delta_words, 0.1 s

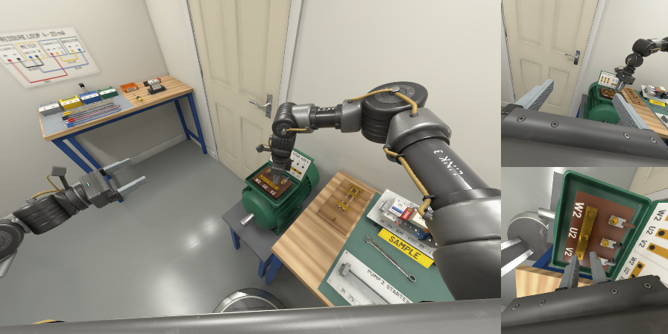R 110 555 442, 0 100 0, 29 0 96, 21. L -366 396 346, 68 7 73, 74 -4 -67, 110. Camera 659, 0 74 68, 100 0 0

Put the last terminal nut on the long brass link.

R right 45 up 8 near 26 ccw 17 L right 1 down 1 tipaway 0
